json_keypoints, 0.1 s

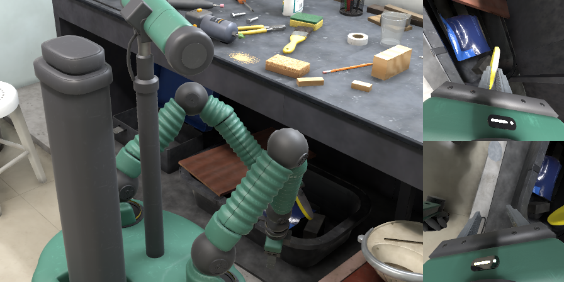R 400 -94 249, 28 28 -92, 77 51 38, 69. L 585 -14 342, 72 18 -67, 64 -54 54, 16. Base. Camera -719 -1057 1508, 58 64 -51, 74 -67 0
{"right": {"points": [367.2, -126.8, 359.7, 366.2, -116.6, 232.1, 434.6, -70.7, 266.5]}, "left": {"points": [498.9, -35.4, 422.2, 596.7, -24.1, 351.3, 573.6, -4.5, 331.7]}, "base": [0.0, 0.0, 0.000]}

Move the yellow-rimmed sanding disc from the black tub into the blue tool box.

{"right": {"points": [367.0, -126.6, 359.8, 366.2, -116.8, 232.2, 434.5, -70.8, 266.4]}, "left": {"points": [483.4, -29.3, 428.0, 579.9, -13.2, 357.1, 561.2, 1.2, 340.7]}, "base": [0.0, 0.2, 0.000]}
